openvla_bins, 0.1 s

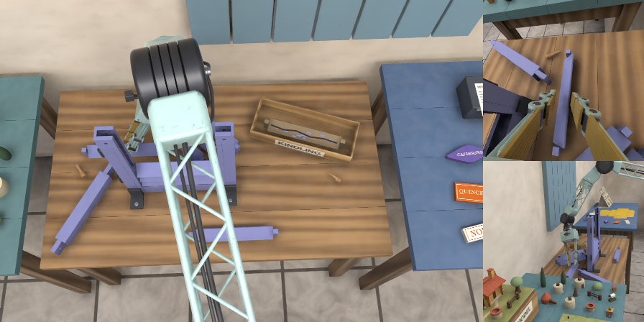R -345 -60 1495, -48 54 69, -4 -80 60, 37. Camera 1428, 0 -37 -93

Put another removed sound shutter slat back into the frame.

126 130 132 128 128 128 54
